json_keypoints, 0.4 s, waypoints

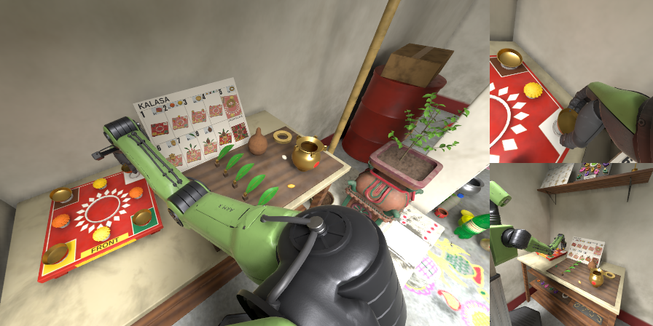R 740 -164 849, 0 0 -100, 100 -2 0, 45, tips 14 14 124, 23 74 126, 7 74 126, -10 43 56. Base. Head -50 45. Camera 103 -63 1351, 46 -54 -71, -77 -64 0
{"arm": {"points": [739.6, -163.9, 969.0, 707.6, -162.8, 848.8, 772.6, -164.4, 849.1], "thumb": [14.1, 14.2, 124.5], "index": [23.4, 74.1, 125.6], "middle": [6.7, 74.3, 125.9], "ring": [-10.0, 42.8, 55.7]}, "base": [0.0, 0.0, 0.000], "head": [-0.872, 0.784]}

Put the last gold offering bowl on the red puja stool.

{"arm": {"points": [740.4, -165.7, 968.7, 715.9, -164.6, 848.6, 765.9, -165.8, 848.8], "thumb": [14.8, 27.0, 123.3], "index": [22.7, 67.9, 124.5], "middle": [6.7, 67.9, 124.5], "ring": [-10.0, 42.9, 55.6]}, "base": [0.0, 0.0, -0.001]}
